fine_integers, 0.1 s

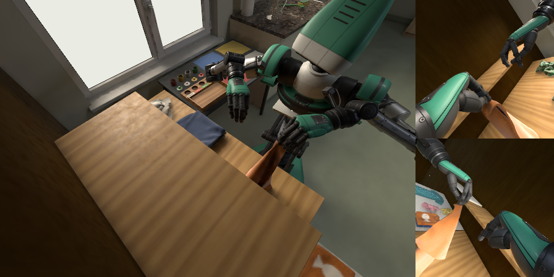R 468 -110 439, 42 38 -82, 61 55 57, 0, tips 12 68 111, 21 43 123, 4 83 125, -12 83 122, -27 85 109. L 481 47 446, 45 -36 -82, -65 50 -58, 0, tips 12 -48 122, 21 -45 124, 5 -52 127, -12 -47 122, -28 -49 109. Base. Camera 879 112 949, -41 -41 -81, -65 76 -6
46821,-11025,43898,11267,25495,7965,0,1184,6751,11075,2090,4259,12277,410,8300,12511,-1235,8317,12182,-2720,8507,10897,48096,4684,44614,-12164,24840,-7947,0,1245,-4751,12217,2098,-4487,12373,502,-5248,12698,-1249,-4717,12180,-2782,-4901,10903,0,0,0

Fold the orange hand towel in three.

46817,-11025,43900,11266,25494,7965,0,2192,8459,9624,1784,2673,11382,415,8308,12506,-1299,8303,12157,-2721,8512,10894,48088,4687,44628,-12165,24841,-7947,0,2156,-8442,9780,1780,-2326,11116,491,-3599,11756,-1250,-4711,12180,-2776,-4898,10903,0,0,0
